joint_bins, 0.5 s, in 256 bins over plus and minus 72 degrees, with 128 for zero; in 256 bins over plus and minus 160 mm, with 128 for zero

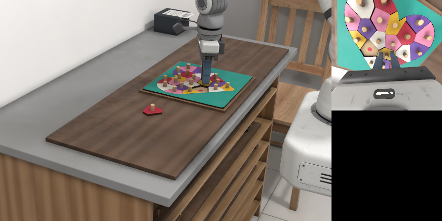R joints 27 34 119 0 27 -52, 466 -208 35, 0 0 -100, 42 -91 0, 20. Torso joints 442. Camera 41 1165 617, 33 -84 -44, -92 -39 4

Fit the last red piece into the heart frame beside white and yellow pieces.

127 123 128 128 132 131 47 128
